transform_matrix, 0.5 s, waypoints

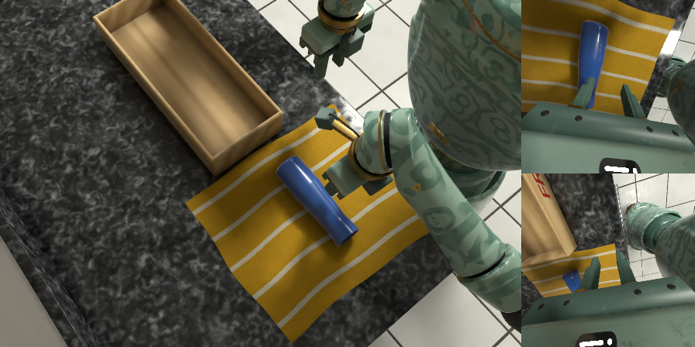R 365 -165 129, 0 0 -100, -100 -1 0, 30. L 465 7 87, 1 -19 -98, -100 0 -1, 48. Base. Camera 768 187 873, -23 -32 -92, -81 59 0
right matrix: 0.011 -1.000 0.004 0.365 -1.000 -0.011 -0.001 -0.165 0.001 -0.004 -1.000 0.129; gripper: 0.030
left matrix: 0.002 -1.000 0.009 0.465 -0.981 -0.004 -0.194 0.007 0.194 -0.008 -0.981 0.087; gripper: 0.048
base: 0.000 0.000 0.000

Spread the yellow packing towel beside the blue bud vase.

right matrix: 0.016 -1.000 0.002 0.361 -1.000 -0.016 -0.003 -0.118 0.003 -0.002 -1.000 0.060; gripper: 0.027
left matrix: 0.006 -1.000 0.003 0.368 -1.000 -0.006 -0.020 0.094 0.020 -0.003 -1.000 0.071; gripper: 0.026
base: 0.000 0.001 -0.001
